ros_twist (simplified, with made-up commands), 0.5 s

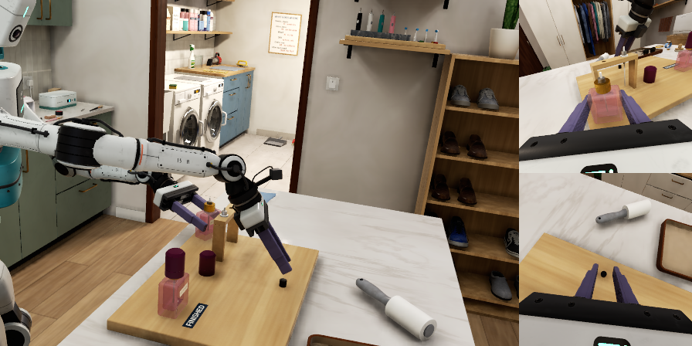R 711 -512 84, 52 -20 -83, -36 -93 0, 35. L 620 -223 70, 54 -79 -29, -83 -56 0, 66. Camera 244 -1423 603, 37 88 -29, 93 -36 9

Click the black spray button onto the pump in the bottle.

right_twist: {linear: {x: 0.001, y: 0.000, z: -0.027}, angular: {x: 0.00, y: 0.00, z: 0.00}}
right_gripper: {position: 0.035}
left_twist: {linear: {x: 0.000, y: 0.000, z: 0.000}, angular: {x: 0.00, y: 0.00, z: 0.00}}
left_gripper: {position: 0.052}
